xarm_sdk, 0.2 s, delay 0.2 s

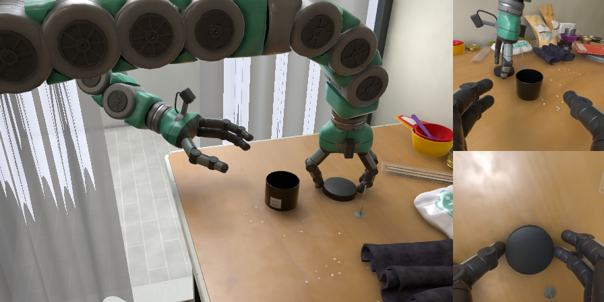R 881 -175 21, 13 17 -98, 92 -39 6, 64, tips 0 -37 145, 12 49 147, -12 39 148. L 687 -102 81, 70 -67 -24, -70 -72 0, 88, tips 0 53 145, 12 -52 147, -12 -52 147. Camera 443 -774 492, 28 82 -50, 95 -32 0
right.set_servo_cartesian([881.3, -175.4, 20.9, 176.7, -11.7, 67.8])
right.set_gripper_position(431)
right.move_thumb(0.0, -37.0, 145.3)
right.move_index(11.5, 48.6, 146.9)
right.move_middle(-11.5, 39.5, 147.9)
left.set_servo_cartesian([687.3, -101.9, 81.0, -179.6, -76.0, -44.5])
left.set_gripper_position(591)
left.move_thumb(0.0, 52.9, 145.3)
left.move_index(11.5, -52.0, 146.6)
left.move_middle(-11.5, -51.8, 146.8)

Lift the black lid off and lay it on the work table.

right.set_servo_cartesian([880.9, -175.3, 20.6, 176.7, -11.7, 67.7])
right.set_gripper_position(330)
right.move_thumb(0.0, -26.4, 143.6)
right.move_index(11.5, 48.9, 146.9)
right.move_middle(-11.5, 26.0, 146.1)
left.set_servo_cartesian([675.3, -92.0, 98.3, -178.7, -76.2, -46.0])
left.set_gripper_position(593)
left.move_thumb(0.0, 53.5, 145.2)
left.move_index(11.5, -52.3, 146.5)
left.move_middle(-11.5, -52.1, 146.8)
